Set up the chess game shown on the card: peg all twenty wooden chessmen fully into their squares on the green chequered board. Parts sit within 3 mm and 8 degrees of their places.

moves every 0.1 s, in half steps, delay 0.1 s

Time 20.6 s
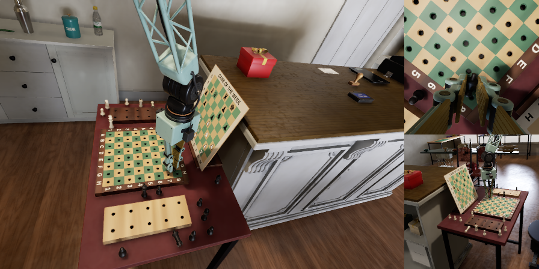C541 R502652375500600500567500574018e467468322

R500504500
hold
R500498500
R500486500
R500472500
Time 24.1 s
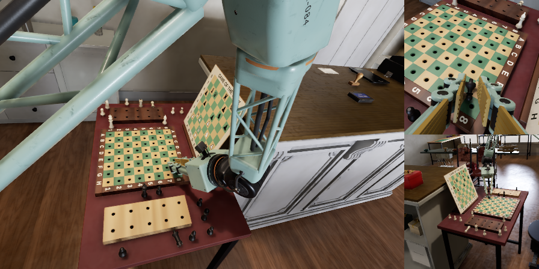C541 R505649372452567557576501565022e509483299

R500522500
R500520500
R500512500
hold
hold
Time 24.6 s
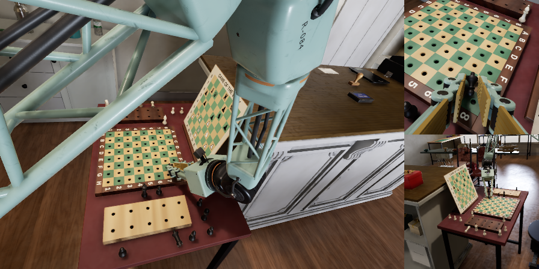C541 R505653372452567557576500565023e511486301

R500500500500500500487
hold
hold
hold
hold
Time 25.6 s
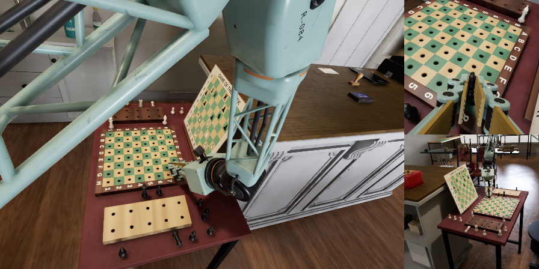C541 R505650372454570555577500564011e507482300

R490474513471502478500
R487482516467504473500
R489486515467504473500
R489492515468504475500
R492494515468504475500
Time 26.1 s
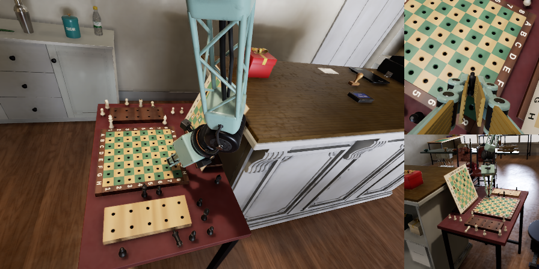C541 R502645376472589536579501561011e485467306

R492496515469502476500
R490496513474502478500
R493498514475504479500
R490498513475504479500
R492500512473504481500
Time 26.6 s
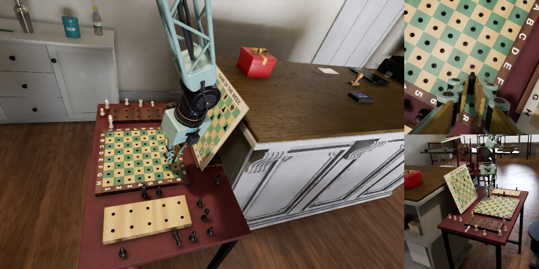C541 R500644379489598514581500559011e469463314

R492500512472502479500
R492502512471502478500
R490502516468504477500
R490500516467504476500
R490502513465504474500
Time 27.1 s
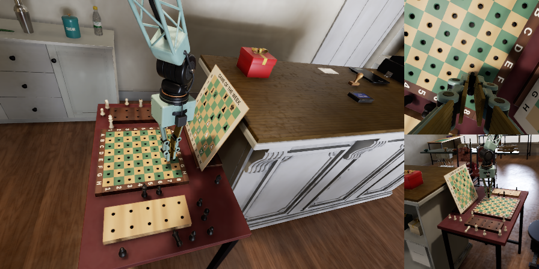C541 R497644383507599488583501556011e457468328

R490502513464504473500
R490502516464504476500
R490500516464504476500
R489502515464502476500
R489504515464502476500
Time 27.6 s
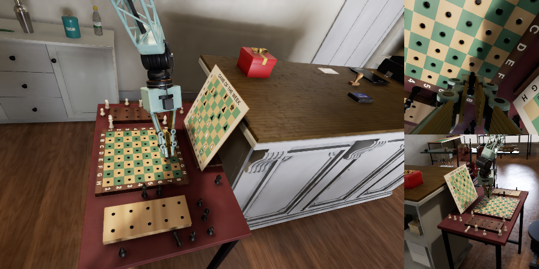C541 R495644387525588459585501553011e447482347

R489506515464504476500
R489506512464504478500
R491508511468502480500
R494508508474502485500
R494506505484500490500
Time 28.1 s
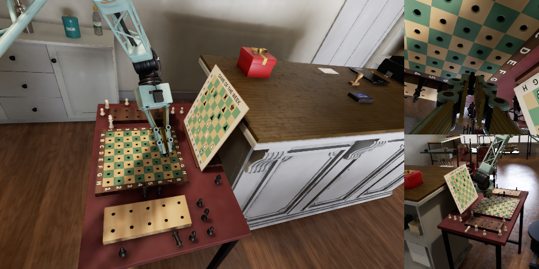C541 R492645390537568436587500550011e440503364

R496504501493500495500
hold
R500500497500500500500
R502500499
R502502499501500502500
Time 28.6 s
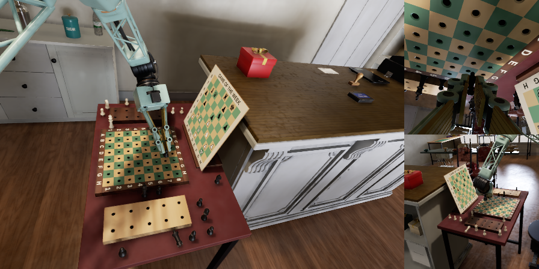C541 R492645390538565434587500550011e439506366

R502506499507500505500
R500512497509500505500
R500518500
R500524500
R500524500
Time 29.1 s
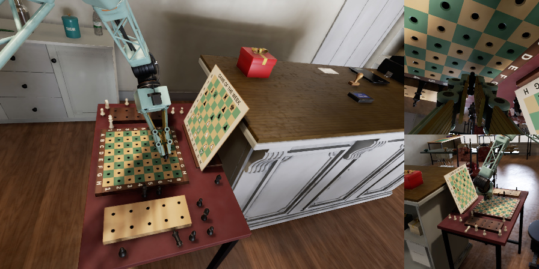C541 R492649390537568437587500550011e441505365

R500522500
R498520501
R500518500
R500512500501500502500
hold
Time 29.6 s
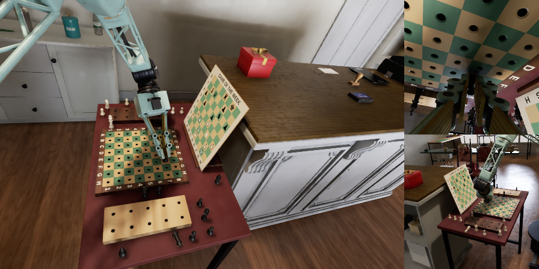C541 R492653390537568436587500550011e441508367

hold
R500508500
R500510500
hold
hold
R500506500501500502510
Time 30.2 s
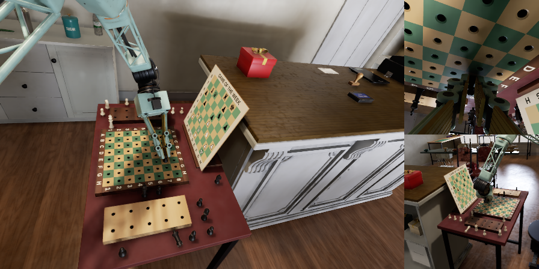C541 R492653390536568436587500550011e441508367

R500502500501500502509
hold
R502498499
R502480499
R502456499503500500500
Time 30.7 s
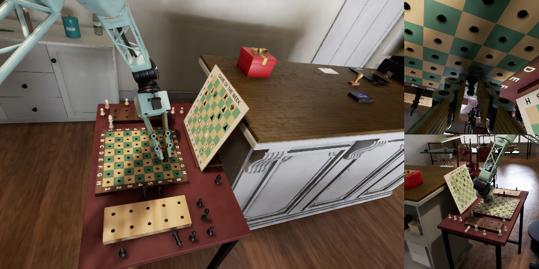C541 R492653390536568436587501550020e441508367

R508436491504502502500
R516432476508506504513
R536452449516512510500
R552474428524518513500
R563494416528522515500
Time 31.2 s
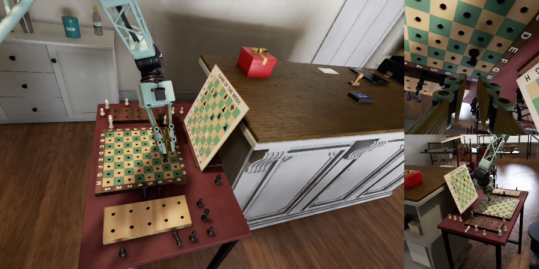C541 R496639385532573440588499547024e444493356

R560498416531522516500
R560500416533522514500
R561498415533522511500
R561498415532520510500
R561498415533520509500
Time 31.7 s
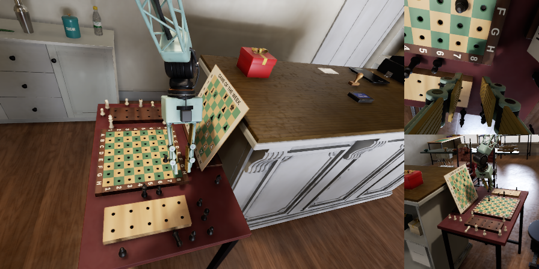C541 R513639360511592462596500527033e466469325

R560500416533520509500
R563498416534520506500
R560498419532520504500
R555500422529520504500
R544506440523516502500
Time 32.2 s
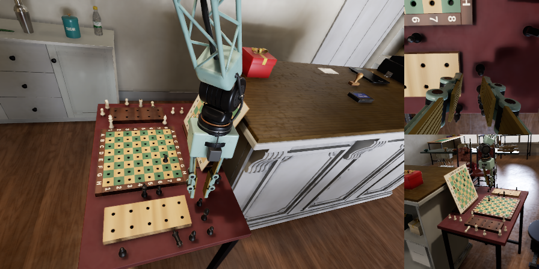C541 R529639338500600490600500509033e480458296

R531510459516510500500
R515506480
hold
hold
hold
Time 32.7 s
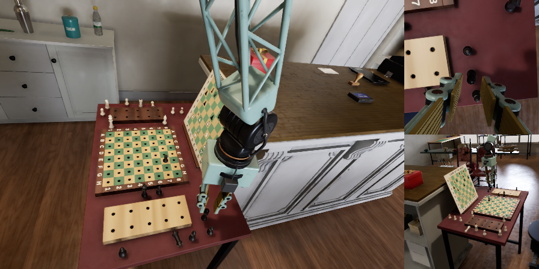C541 R534640330499600500600501502033e483457290

R498514501
R497528503500500500492
R500538503
R500538500
R500532500
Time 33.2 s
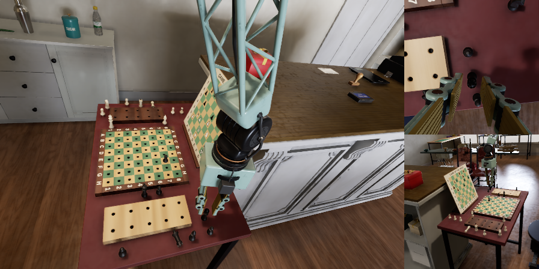C541 R534646331499600500600501502027e487461293

R500524500
R500512500
hold
hold
R499498498500500500488
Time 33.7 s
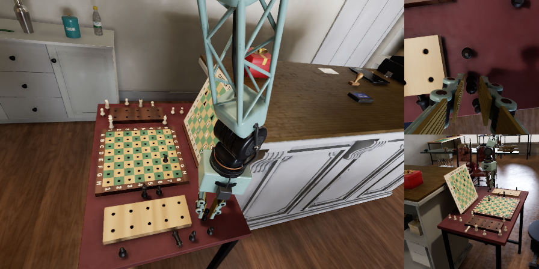C541 R534650331500600500600500502025e489463295

hold
hold
hold
hold
hold
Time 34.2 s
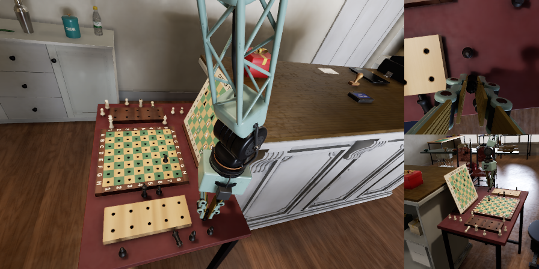C541 R534650330500600500600500502015e488463295

R500498500500500500494
R498480501
R497458505500500500494
R485436526
R473430549
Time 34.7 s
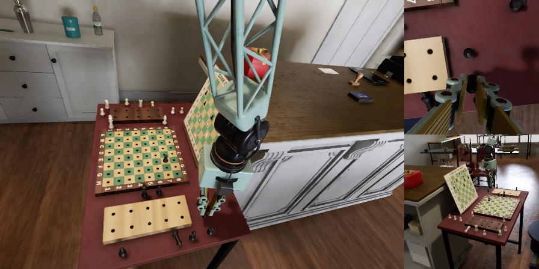C541 R534644331500600500600500502015e486461293

R457448573
R447472589
R442492599
R443498600
R443502597
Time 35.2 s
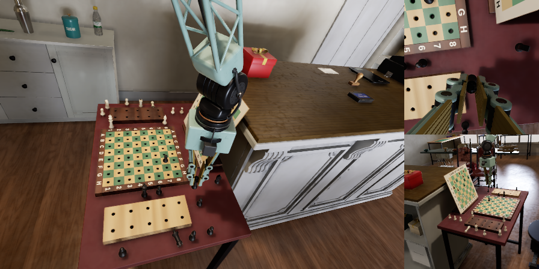C541 R520635355501600498600499502015e471457303

R442502599
R442502599
R442502599
R443502597
R443502597
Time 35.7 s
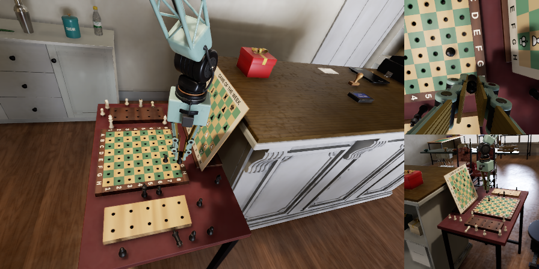C541 R505635380500600498600500502015e462462317

R442504599
R443510597
R446516595
R450522586
R462526566
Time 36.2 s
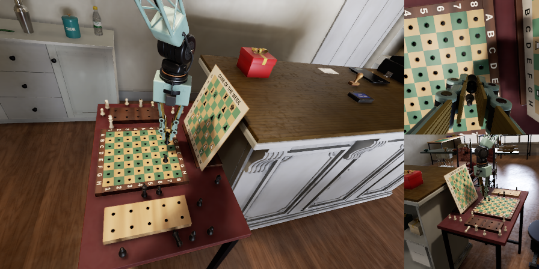C541 R492637403500600498600500502015e455468328

R474526543
R488516520
hold
hold
R500502500
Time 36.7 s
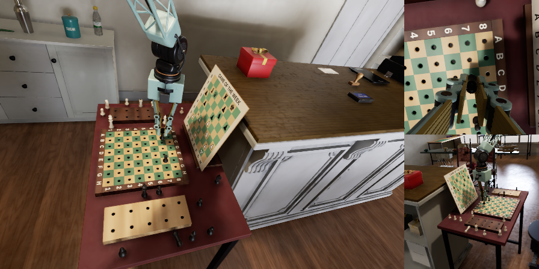C541 R487641411500600500600500502015e453472335

hold
hold
R500512500
R500526500
R500532500
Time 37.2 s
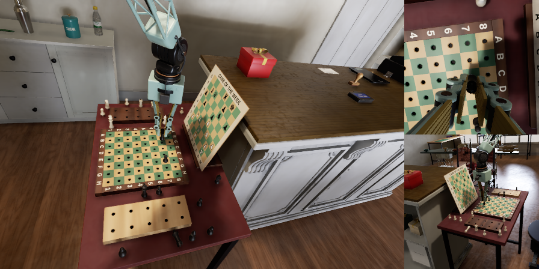C541 R487642411500600500600500502015e453473336

R499526498
R500522500502500499500
R500522500
hold
hold
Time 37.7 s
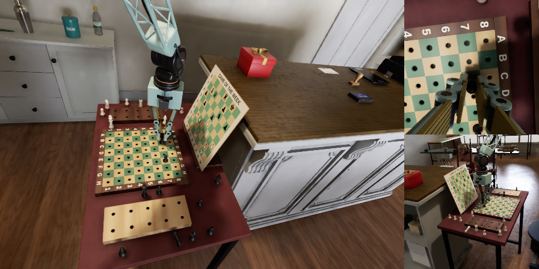C541 R487648411500600500600500503015e454476338

R500508500500500500510
R500504500500500500509
R500502500
R500498500
R500478500
R500458500
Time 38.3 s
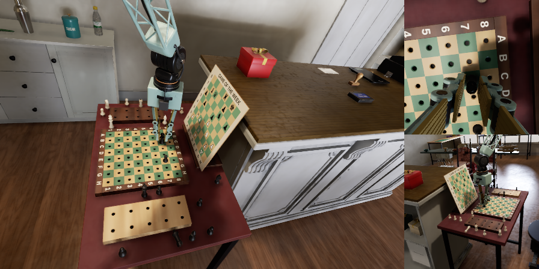C541 R487647411500600500600500503024e454475338

R500448500
R501450507
R509466532
R516482560498500501505
R524498587
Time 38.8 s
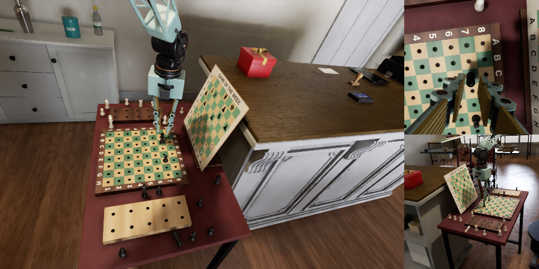C541 R488636413500600501600500503024e452471334

R526502603
R529504609
R530508611
R529508609503500497500
R530512611
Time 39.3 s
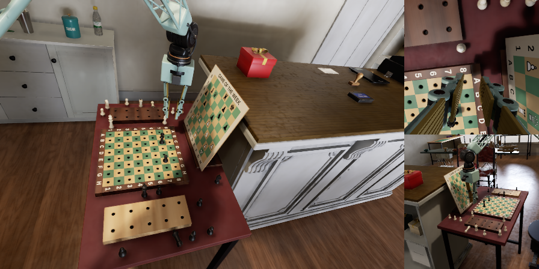C541 R495636441499600498600501503029e457493352

R529516609
R529522609
R526530603
R526536593
R518538568
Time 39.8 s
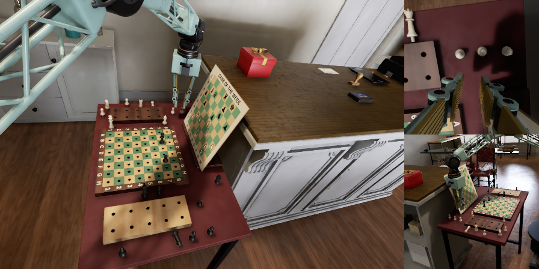C541 R503640469499600497600501503029e461523368

R512536545
R506524523
hold
hold
hold
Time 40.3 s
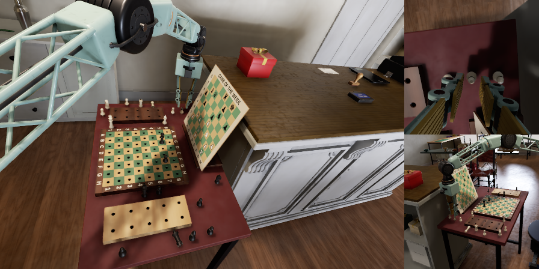C541 R505647477500600499600500503029e462533372

R500518503502500499492
R500532503
R500538503
R500530500
R500516500
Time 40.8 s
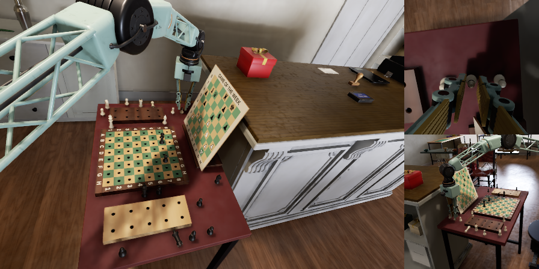C541 R505652477500600500600500503021e462535372

hold
R500500500
R500500500501500502489
hold
hold
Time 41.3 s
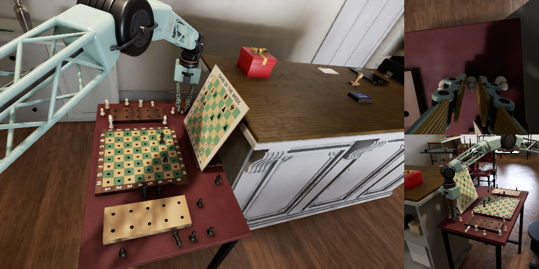C541 R505654477500600500600500503015e463534372

hold
hold
R500500500500500500497
R500490500500500500495
R500472500
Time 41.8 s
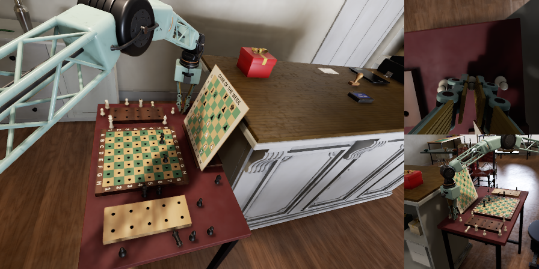C541 R505654477500600500600500503011e463534372

R494448487500500500504
R486432468
R475432442
R467454423
R463478409
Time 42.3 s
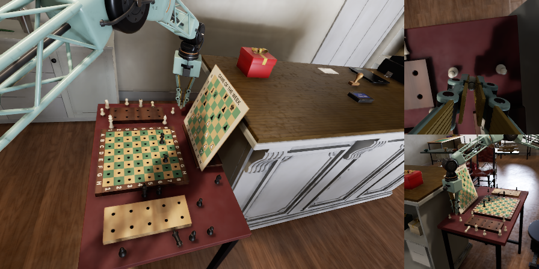C541 R501640469500600502600499503011e459511363

R460492403
R459496401
R459500401
R459498401
R460500403
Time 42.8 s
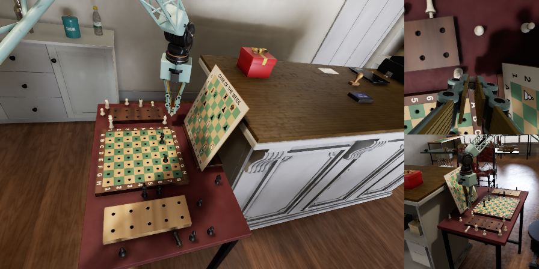C541 R491638443501600503600499503011e453486348

R459500401
R459500401
R460500403
R460500403
R460502403
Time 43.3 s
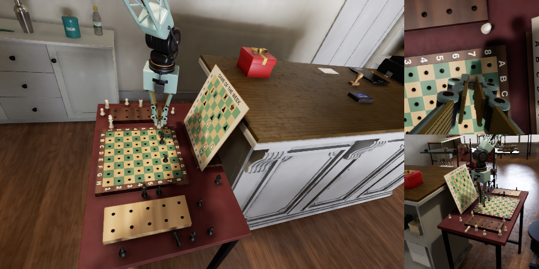C541 R481638420501600503600499503011e448473338

R460504403
R461510404
R463518409
R467522423
R478526448
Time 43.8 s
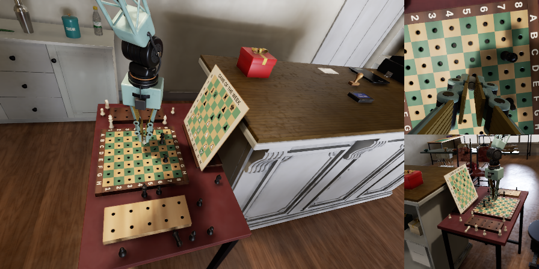C541 R469641392501600502600499503011e443460325

R488520471
R495512488
hold
R501500502
hold
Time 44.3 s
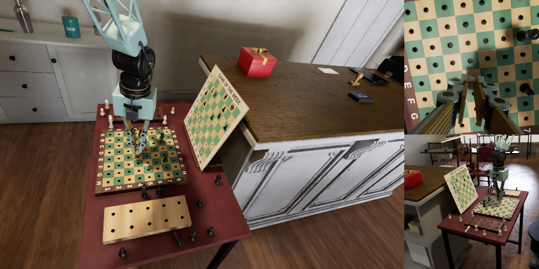C541 R467644386500600500600500503011e443461326

hold
R501512502
R503524500
R503530500
R499526498
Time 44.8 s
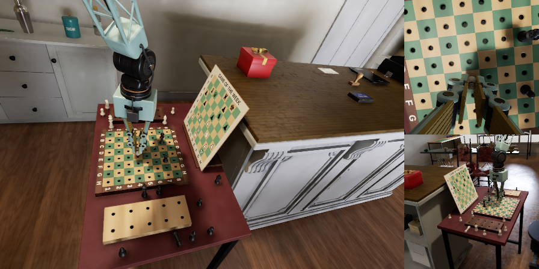C541 R467647387500600500600500503011e444463329

R499524498
R500522500
R500516500
hold
hold
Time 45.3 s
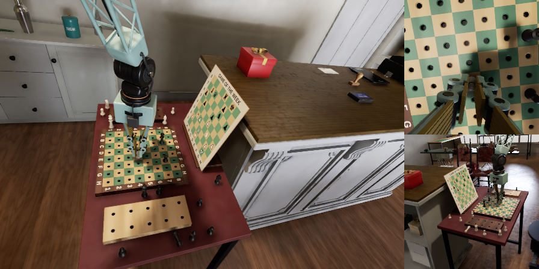C541 R467651387500600500600500503011e445465330

R500506500500500500510
R500502500500500500509
hold
R500498500
R500480500
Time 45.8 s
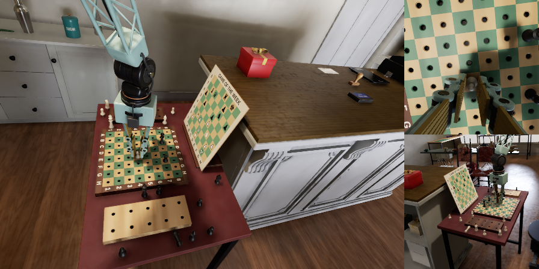C541 R467651387500600500600500503021e445465330

R502462499
R503452497
R508456491
R524472469
R543486446497500500511
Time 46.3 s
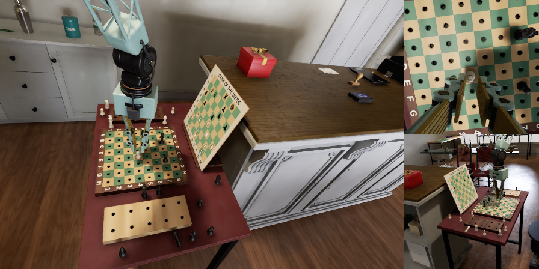C541 R468642385500600501600500503020e443460324

R559498427
R565498419500502500500
R567500415
R567500415
R567500415
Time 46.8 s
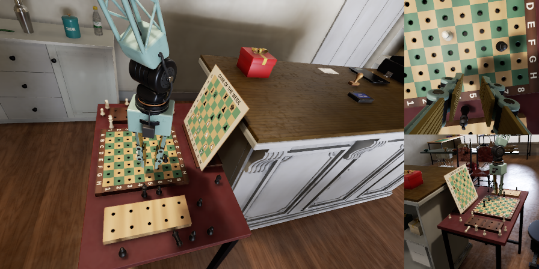C541 R486641363499600502600501502031e455455311

R567500415
R568500417
R567500415
R567500415
R567500415
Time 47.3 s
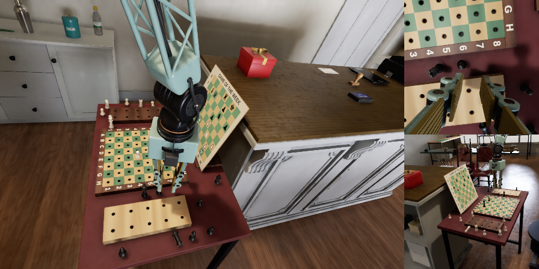C541 R503641341499600502600501502031e467452298

R567500415
R567500415
R565502419
R560502426
R546506443
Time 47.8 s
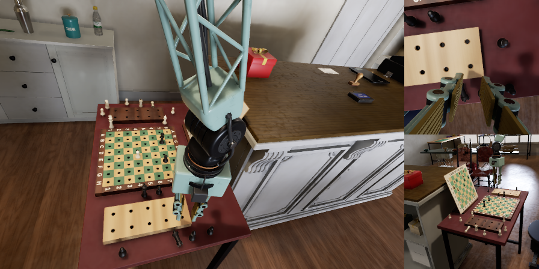C541 R519641321499600502600501502031e476452287

R532510463
R516508482
hold
R500500500
hold
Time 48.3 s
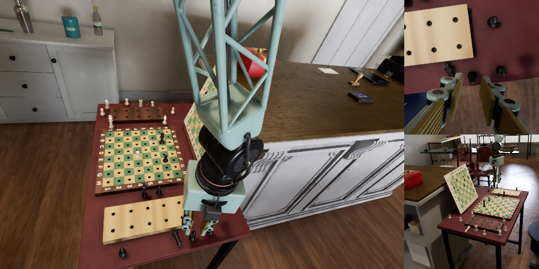C541 R524642314500600501600500502032e481453282

hold
hold
R500512500
R500526500500500500491
R502538499
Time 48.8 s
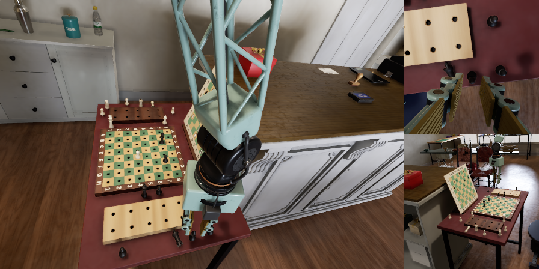C541 R524644314500600500600500502031e481453283

R502538499
R500530500
R498524501
R500512500
R500504500
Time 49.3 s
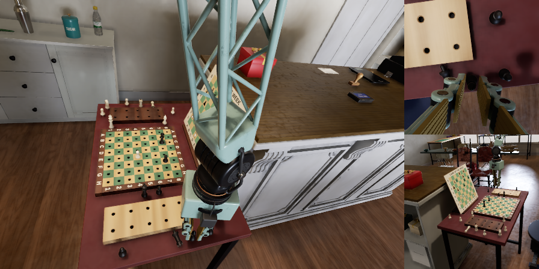C541 R525652314500600500600500502023e487458287

hold
R500500500500500500489
hold
hold
hold
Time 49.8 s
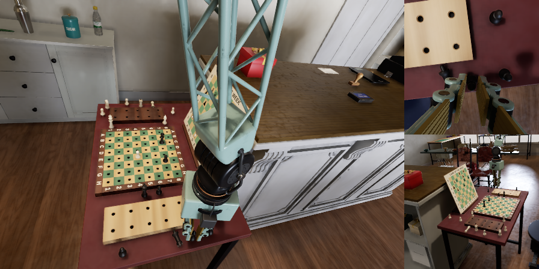C541 R525652314500600500600500502014e487459287

hold
hold
R500488500500500500495
R498468501
R495442512
R489420527
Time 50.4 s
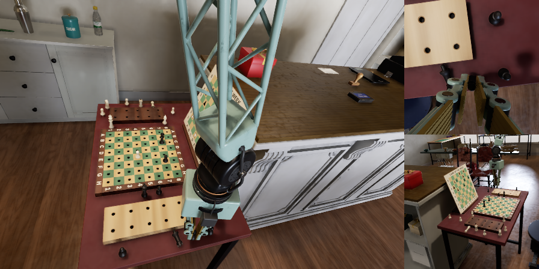C541 R524648314500600500600500502012e483455285

R480416551
R472430573
R467452591
R463468599
R461482603
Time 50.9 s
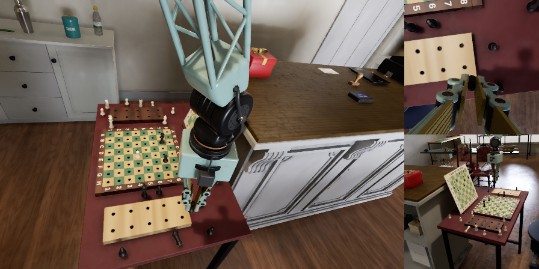C541 R518630331501600499600499502012e467448288

R461492606
R459498607
R459500607
R459502607
R460504604
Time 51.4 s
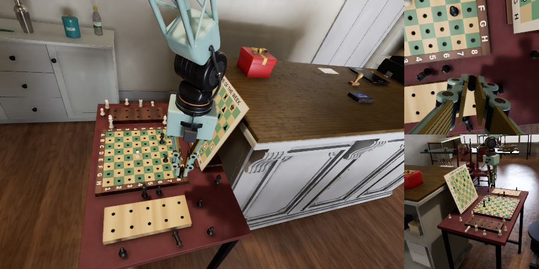C541 R509628356501600498600499502012e462451300

R460504604
R458502606
R459502607
R459502607
R459504607
